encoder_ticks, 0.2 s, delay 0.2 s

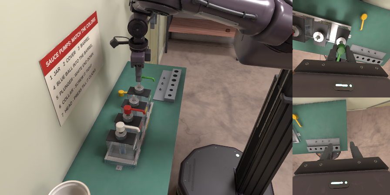R joints 130 50 -135 102 -72 21 -45, 487 -306 990, 0 0 -100, 1 -100 0, 51. L joints 109 18 -118 98 -65 14 -2, 472 56 920, 1 -1 -100, 17 -99 1, 25. Torso joints 728. Base. Camera 277 792 1434, 17 -76 -63, -98 -22 0
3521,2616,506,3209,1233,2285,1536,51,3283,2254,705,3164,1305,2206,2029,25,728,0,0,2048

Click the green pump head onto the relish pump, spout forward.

3522,2616,506,3209,1233,2285,1536,51,3265,2247,696,3155,1317,2187,2027,1,728,0,0,2048
